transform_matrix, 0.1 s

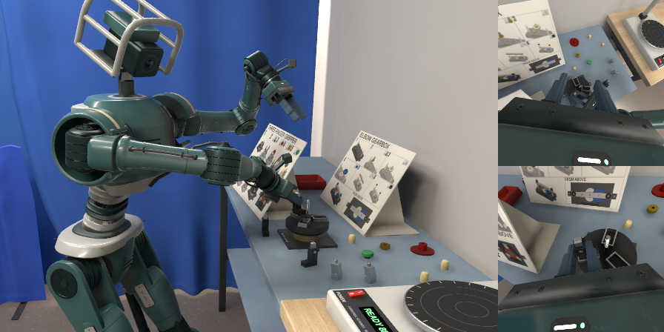R 449 259 115, 47 67 -58, 82 -57 0, 19. L 443 279 371, 69 -12 -71, -17 -99 1, 50. Base. Camera 718 -1235 580, -26 94 -23, 96 28 3
right matrix: 0.325 0.823 0.466 0.449 0.478 -0.568 0.670 0.259 0.816 0.005 -0.578 0.115; gripper: 0.019
left matrix: 0.700 -0.168 0.694 0.443 -0.115 -0.986 -0.122 0.279 0.705 0.006 -0.710 0.371; gripper: 0.050
base: 0.000 0.000 0.000

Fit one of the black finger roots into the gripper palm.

right matrix: 0.325 0.823 0.466 0.448 0.478 -0.567 0.670 0.259 0.816 0.005 -0.578 0.105; gripper: 0.000
left matrix: 0.700 -0.168 0.694 0.443 -0.115 -0.986 -0.123 0.279 0.704 0.006 -0.710 0.371
